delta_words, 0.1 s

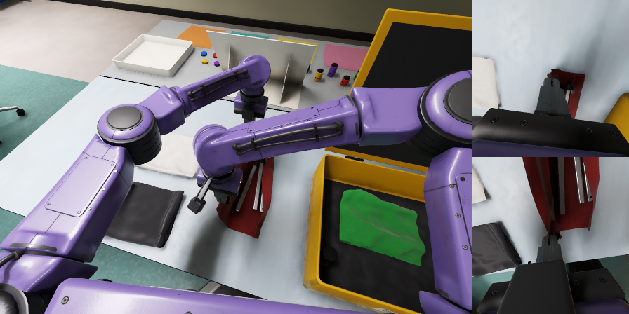R -36 510 237, 0 100 1, 96 0 -28, 2. L 46 520 496, 0 100 0, 96 0 -28, 2. Base. Head 6 54. Camera 642, 0 81 58, 100 0 0

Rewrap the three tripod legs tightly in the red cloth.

R right 14 up 6 near 4 tipaway 0 close 2 L right 10 up 1 near 3 tipaway 0 open 2 B500500500
